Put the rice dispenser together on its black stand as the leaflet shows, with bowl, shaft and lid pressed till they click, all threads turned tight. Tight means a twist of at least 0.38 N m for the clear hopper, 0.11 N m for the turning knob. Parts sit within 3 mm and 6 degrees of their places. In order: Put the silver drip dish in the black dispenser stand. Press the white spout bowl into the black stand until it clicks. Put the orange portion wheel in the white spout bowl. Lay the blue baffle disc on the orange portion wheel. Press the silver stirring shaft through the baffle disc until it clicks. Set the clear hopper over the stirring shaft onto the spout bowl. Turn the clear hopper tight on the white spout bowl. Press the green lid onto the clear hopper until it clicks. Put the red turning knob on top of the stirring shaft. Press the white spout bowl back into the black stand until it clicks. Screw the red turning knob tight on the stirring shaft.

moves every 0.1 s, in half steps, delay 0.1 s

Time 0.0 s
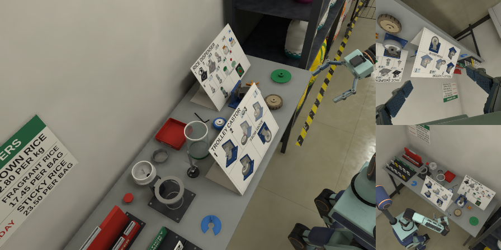C551 R607717459418553478534514407138e649644396

hold
R500496500
R500484500e500484500
R500466500e500466500
R500454500e500456500
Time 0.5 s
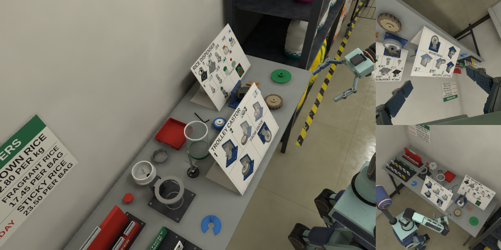C551 R607714459418553478534514407138e649643395

R500446500e499456496
R500452500e498458498
R500460500e500460502
R500462500e502460502
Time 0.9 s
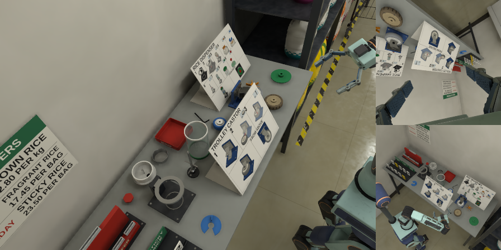C551 R607704459418553479534515407138e649633395

R500458500e500458500
R500460500e500458500
R500464500e502460502
R500476500e503464505
